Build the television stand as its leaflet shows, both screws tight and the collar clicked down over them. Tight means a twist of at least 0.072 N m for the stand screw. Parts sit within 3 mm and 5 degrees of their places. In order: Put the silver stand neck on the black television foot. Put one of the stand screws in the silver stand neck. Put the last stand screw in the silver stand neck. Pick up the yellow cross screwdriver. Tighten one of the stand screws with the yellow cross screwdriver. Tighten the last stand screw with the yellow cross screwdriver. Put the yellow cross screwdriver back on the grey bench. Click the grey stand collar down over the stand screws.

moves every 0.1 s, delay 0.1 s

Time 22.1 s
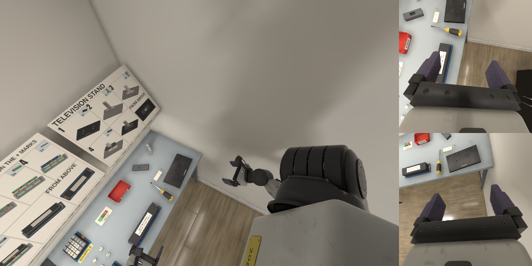C558 R535700313430563533547505588094e604638233 L445713236522563575591515461094e499663156 E437558

hold
R498500497 L500497500
R496500491 L500491500
R492500483 L500482500
R489500478e495495485 L500473500
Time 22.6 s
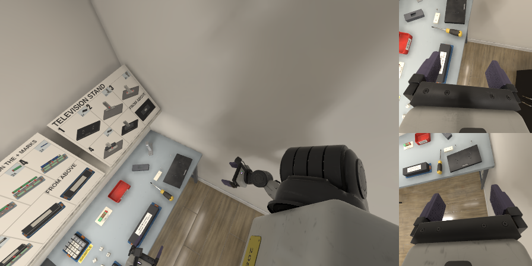C558 R533700310430563533547505588094e603637230 L445709236522563575591515461094e499663155 E437558

R488500478e501493490 L500467500
R490500482e507493497 L500465500
R495500488e507494500 L500470500
Re504497501 L500479500
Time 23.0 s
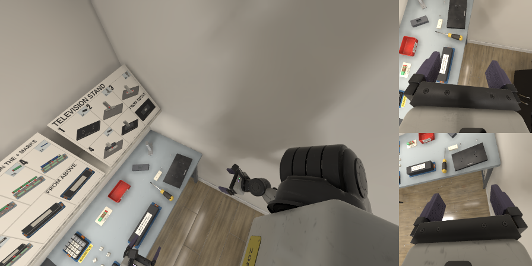C558 R529700302430563534547504588094e604635227 L445696236522563575591515461094e500662153 E437558

L500488500
R500500500
hold
hold
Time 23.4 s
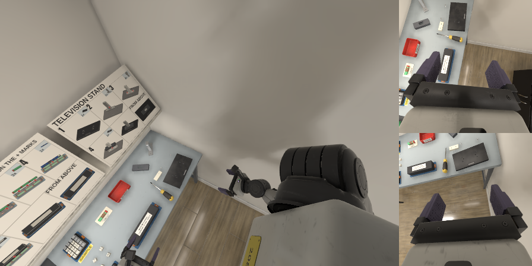C558 R529700302430563533547505588094e605634227 L445693236522563575591515461094e500662153 E437558

hold
R500501500 L500501500
R500505500e500505500 L500505500e500505500
R500510500e500511500 L500510500e500511500
R500515500e500516500 L500515500e500516500
R500518500e500519500 L500518500e500519500
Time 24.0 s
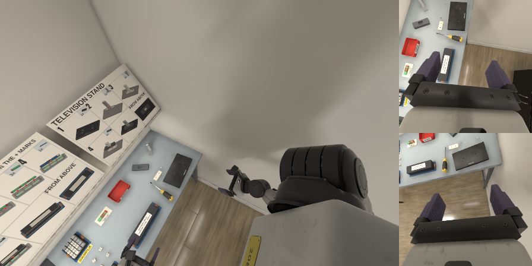C558 R529701302430563533547505588094e605635227 L445694236522563575591515461094e500663153 E437558

R500523500e500522501 L500523500e500521500
R500527500e500524503 L500527500e500522501
R500527500e500523503 L500527500e500522501
R500524500e500522501 L500524501e500522500
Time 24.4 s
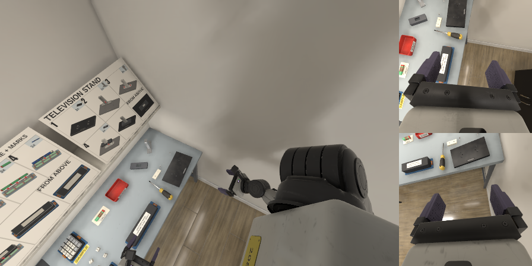C557 R532703306430563534547505588094e608637232 L447696240522563575591515460094e503665157 E437558

R500521500e500522500 L500521500e500522500
R500521500e500522500 L500521500e500522500
R500522500e500522500 L500522500e500522500
R500521500e500522500 L500521500e500522500
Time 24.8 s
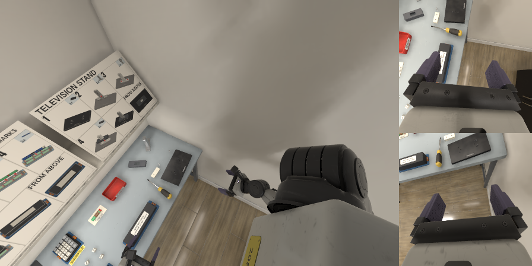C558 R530702306431563534547505588094e605637231 L445695241522563575591515460094e500665157 E437558

R500522500e500522500 L500522500e500522500
R500521500e500522499 L500521500e500522500
R500522500e499522500 L501522500e500522500
R500521500e500522499 L500521500e500522500
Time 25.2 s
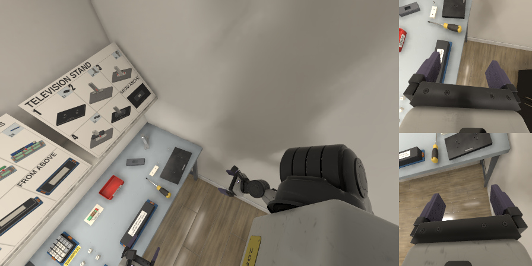C558 R531704303431563534547505588094e606638229 L446697239523563575590515460094e500666155 E437558

R500522500e500522500 L500522500e500522500
R500523500e500522500 L500523500e500522500
R500521500e500522500 L500521500e500521500
R500521500e500522500 L500521500e500522500
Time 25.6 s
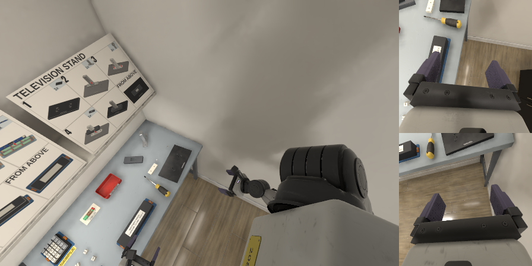C558 R535705304430563534547505588094e610640230 L450698239522563575591515460094e505667155 E437558

R500522500e500522500 L500522500e500522500
R500523500e500522500 L500522500e500522500
R500522500e500522500 L500522500e500522500
R500521500e500522500 L500521500e500522500
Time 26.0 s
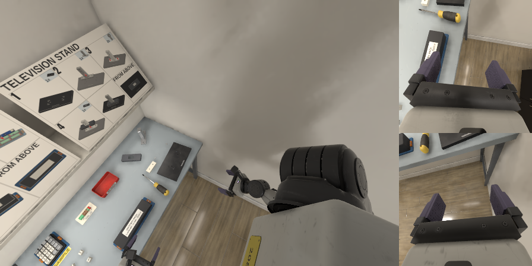C558 R534699306430563534547505588094e609634231 L449692240522563575591515461094e504661157 E437558

R500521500e500522500 L500522500e500522500
R500521500e500522500 L500521500e500522500
R500520500e500522499 L500520500e500522500
R500517500e500521497 L500517500e500522499
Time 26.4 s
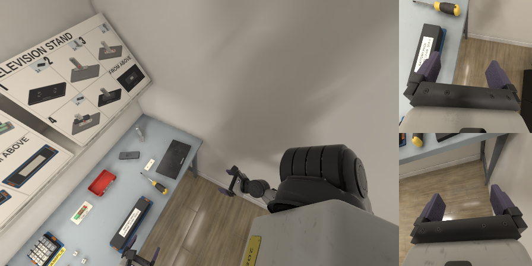C557 R532705305431563534547505588094e607640230 L447698241523563575590515460094e501667157 E437558

R500513500e500517497 L500513500e500518499
R500508500e500510499 L500508500e500511500
Re500503500
L500501500
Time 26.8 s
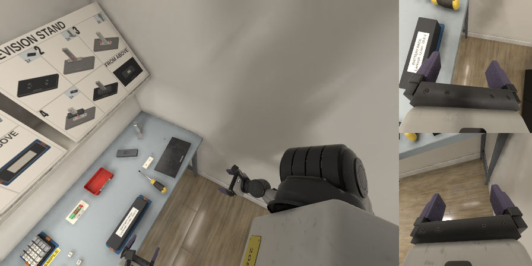C558 R533700302430563533547505588094e609635227 L449693236522563575591515461094e504663152 E437558

R500501500
hold
hold
hold
Re507499506
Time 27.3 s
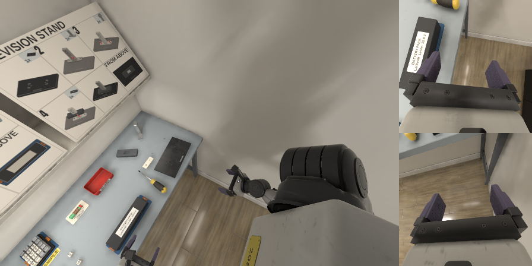C558 R533700302430563533547505588094e609635227 L449693236522563575591515461094e504663152 E437558

Re510498509
hold
hold
hold
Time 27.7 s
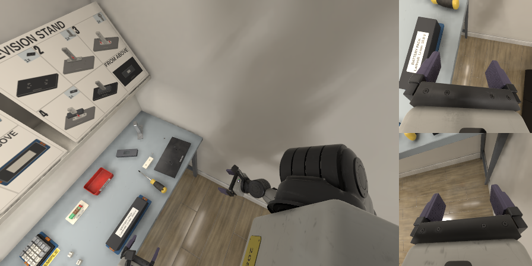C558 R534700302430563533547505588094e612634229 L449693236522563575591515461094e504663152 E437558

hold
B500499495
B500498487
B500496477
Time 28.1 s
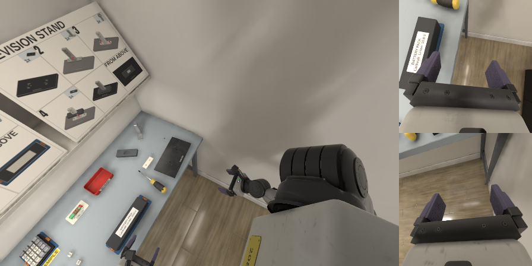C558 R534700302431563534547505588094e612634228 L449693237522563575590515460094e504663153 E437558

B500494467
B500493458
B501491450
B501490443
